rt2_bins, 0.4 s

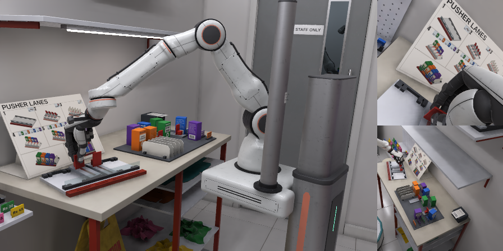R 604 397 81, 10 -10 -99, 99 -4 10, 0, tips 21 55 176, 33 76 178, 9 76 177, -15 61 79, -31 60 72. Base. Camera -509 1142 513, 61 -76 -22, -78 -63 5

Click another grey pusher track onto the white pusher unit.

0 128 124 125 147 127 128 255 128 128 128 128 128 128 128 128 128 128 128 128 128 128 128 128 128 128
